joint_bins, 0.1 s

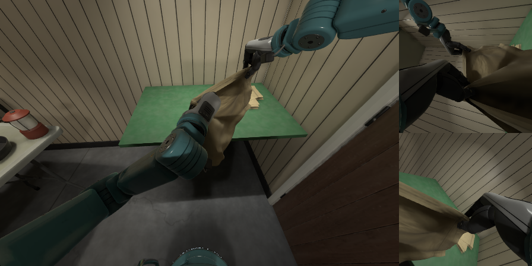R joints 151 29 -145 97 84 -22 55, 625 -167 384, 35 4 -94, 87 35 34, 0, tips 16 37 125, 16 52 126, 6 45 62. L joints 51 6 -58 128 -26 -86 5, 503 -6 332, 85 23 -47, -49 65 -58, 1, tips 19 -35 125, 21 -53 126, 7 -50 126. Torso joints 305. Base. Head 0 45. Camera 149 -2 563, 71 0 -71, 0 -100 0

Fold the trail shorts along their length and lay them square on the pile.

129 128 128 129 127 128 129 0 128 128 128 128 128 128 128 128 128 128 128 128 129 128 127 128 0 128 128 128 128 128 128 128 128 128 128 124 123 130 128 128
